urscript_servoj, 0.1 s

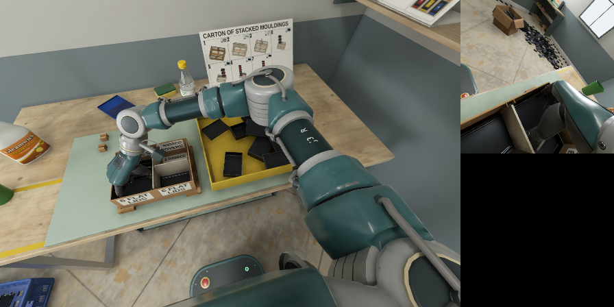R joints 85 6 -103 83 118 -53 -59, 419 199 61, 1 0 -100, -54 84 0, 55, tips 13 -1 125, 14 94 126, 6 44 74, -10 40 66, -21 39 60. Torso joints 644. Base. Camera 123 -20 574, 54 -15 -83, -26 -97 0
servoj([1.4914, 0.1038, -1.7898, 1.4492, 2.0647, -0.9208, -1.0251])
rq_move(109)
set_thumb([0.013, -0.001, 0.125])
set_index([0.014, 0.094, 0.126])
set_middle([0.006, 0.044, 0.074])
set_ring([-0.010, 0.040, 0.066])
set_little([-0.021, 0.039, 0.060])
set_torso([0.644])
set_base([0.000, 0.000, 0.0000])

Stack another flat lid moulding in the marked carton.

servoj([1.4754, 0.1036, -1.7868, 1.4446, 2.0493, -0.9202, -1.0268])
rq_move(84)
set_thumb([0.014, -0.007, 0.124])
set_index([0.014, 0.101, 0.124])
set_ring([-0.011, 0.040, 0.066])
set_little([-0.021, 0.039, 0.059])
set_torso([0.648])
set_base([0.000, 0.000, -0.0002])
